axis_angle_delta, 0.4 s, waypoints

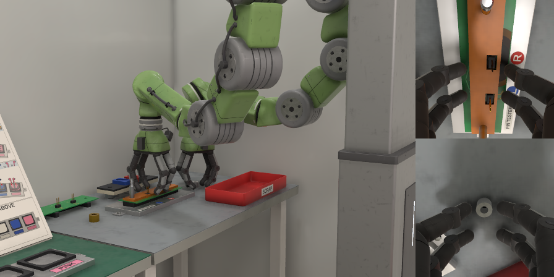R 472 -199 17, 0 0 -100, -54 -84 0, 27, tips 18 -22 147, 18 22 147, -18 22 146, -18 -22 146. L 485 0 44, 0 0 -100, -100 0 0, 42, tips 19 29 146, 18 -29 146, -18 -29 146, -18 29 147. Base. Camera -468 1256 407, 52 -84 -15, -85 -53 0

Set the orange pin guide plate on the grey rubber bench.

right position: 0.0 0.0 0.0; rotation: -0.99 0.16 0.00 0.1; gripper: 2.7; thumb: 0.0 0.1 0.0; index: 0.0 0.0 0.0; middle: 0.0 0.0 0.0; ring: 0.0 0.0 0.0
left gripper: 1.4; thumb: 0.0 -1.5 0.0; index: 0.0 1.4 0.0; middle: 0.0 1.3 0.0; ring: 0.0 -1.5 0.0
base: 0.0 0.0 0.0
